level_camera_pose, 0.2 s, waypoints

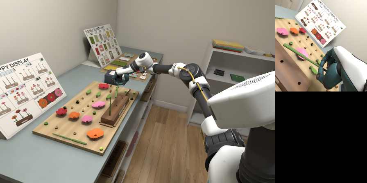R -67 477 911, -24 97 0, -97 -24 -9, 0, tips 18 38 106, 19 53 108, 7 44 63, -10 43 57, -21 39 53. Base. Camera 618, 6 49 87, 99 -11 0
R483619478476597500403476491000t500500500i500500500m500500500r500500500l500500500 B500500500

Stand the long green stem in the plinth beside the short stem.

R483616475463593504410466471000t501509495i502489493m500500501l501500500
